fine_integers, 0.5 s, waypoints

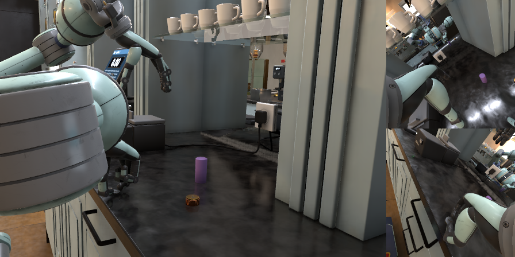R 409 -144 1, 0 0 -100, 82 57 0, 9, tips 18 30 106, 18 63 108, 6 45 65, -10 42 57. L 518 -25 215, 0 0 -100, -100 0 0, 96, tips 15 12 123, 21 -106 124, 4 -106 125, -13 -107 122. Camera 220 -784 262, 49 85 -18, 87 -49 3
40881,-14383,85,-14574,-27798,60,867,1796,3026,10622,1812,6318,10830,611,4467,6454,-994,4211,5740,51755,-2515,21472,-22221,22169,12,9600,1507,1198,12309,2109,-10566,12423,399,-10620,12529,-1252,-10688,12155

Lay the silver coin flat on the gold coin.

42995,-16742,4085,-14574,-27815,53,550,1696,3123,10523,1880,5878,10576,611,4367,6748,-993,4151,5980,51769,-2515,21461,-22221,22169,9,9600,1507,1198,12309,2109,-10566,12423,399,-10620,12529,-1252,-10688,12155
